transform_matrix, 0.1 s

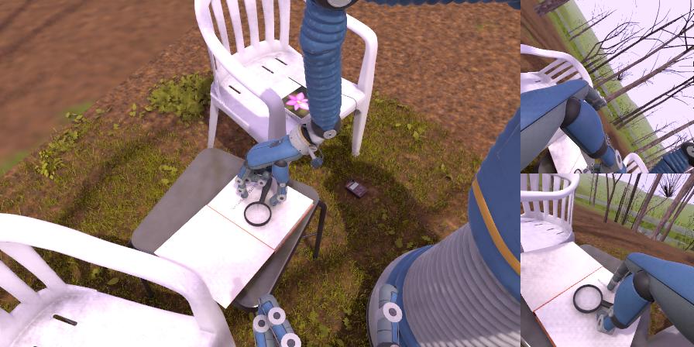R 595 -429 499, 17 22 -96, 87 -48 4, 39, tips 28 34 194, 26 127 199, 11 70 117, -18 64 104. L 613 68 907, -13 -99 6, -99 12 -3, 154, tips 26 17 196, 37 -167 199, 7 -168 200, -22 -169 194. Camera 761 246 1483, -15 -61 -78, -97 24 0
right matrix: 0.456 0.874 0.168 0.595 0.846 -0.485 0.221 -0.429 0.275 0.042 -0.961 0.499; gripper: 0.039; thumb: 0.028 0.034 0.194; index: 0.026 0.127 0.199; middle: 0.011 0.070 0.117; ring: -0.018 0.064 0.104
left matrix: -0.026 -0.992 -0.126 0.613 0.068 0.124 -0.990 0.068 0.997 -0.035 0.064 0.907; gripper: 0.154; thumb: 0.026 0.017 0.196; index: 0.037 -0.167 0.199; middle: 0.007 -0.168 0.200; ring: -0.022 -0.169 0.194

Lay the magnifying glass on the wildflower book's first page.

right matrix: 0.453 0.874 0.178 0.591 0.847 -0.484 0.219 -0.428 0.277 0.051 -0.959 0.514; gripper: 0.061; thumb: 0.027 0.013 0.198; index: 0.026 0.132 0.201; middle: 0.011 0.070 0.119; ring: -0.018 0.064 0.106
left matrix: -0.026 -0.992 -0.125 0.614 0.067 0.123 -0.990 0.068 0.997 -0.034 0.063 0.906
